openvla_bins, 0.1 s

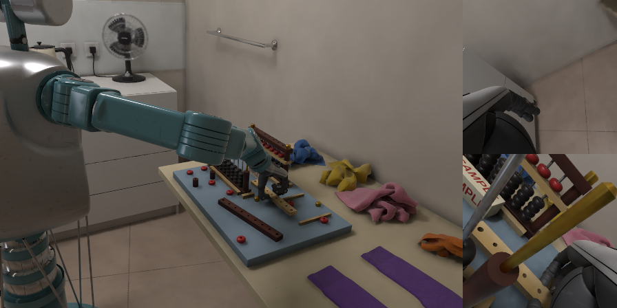R 124 134 1087, 0 94 35, 87 -17 46, 10, tips 18 28 106, 18 63 108, 7 44 71. L -663 -38 1412, -12 95 29, -60 17 -79, 96, tips 15 12 123, 21 -106 124, 4 -106 125. Base. Camera 1385, 4 -91 -40

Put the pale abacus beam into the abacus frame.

128 128 128 128 128 128 0 128 128 128 128 128 128 128 128 128 128 128 128 128 128 128 255 128 128 128 128 128 128 128 128 128 128 128 128
